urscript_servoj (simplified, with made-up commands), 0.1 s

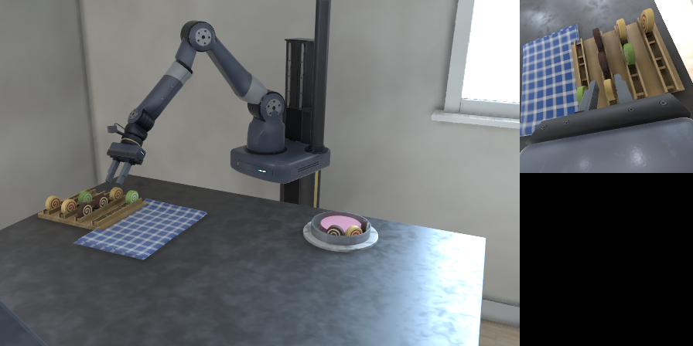R joints 20 50 86 79 26 73, 650 -113 833, 67 22 -71, 31 -95 0, 32. Torso joints 448. Base. Camera 1459 1218 1376, -71 -63 -33, -67 74 1
servoj([0.3508, 0.8795, 1.5079, 1.3736, 0.4556, 1.2804])
rq_move(181)
set_torso([0.448])
set_base([0.000, 0.000, 0.0000])

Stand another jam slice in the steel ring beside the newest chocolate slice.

servoj([0.3511, 0.8910, 1.5094, 1.3992, 0.4534, 1.2521])
